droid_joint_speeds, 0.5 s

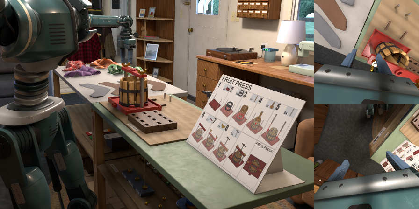R joints -23 135 52 99 -46 99 -138, 381 -250 520, 0 0 -100, 0 100 0, 110. L joints 94 129 -95 88 -93 88 15, 88 693 228, 0 1 -100, 82 -58 0, 58. Torso joints 485. Base. Camera 724 -1062 519, -24 93 -28, 97 26 1

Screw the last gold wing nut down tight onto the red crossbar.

[0.00, -0.01, 0.00, 0.00, 0.00, 0.00, 0.00, 0.00, -0.04, 0.19, 0.01, 0.38, 0.02, -0.01, 0.44, 0.47, 0.000, 0.000, 0.000, 0.000]
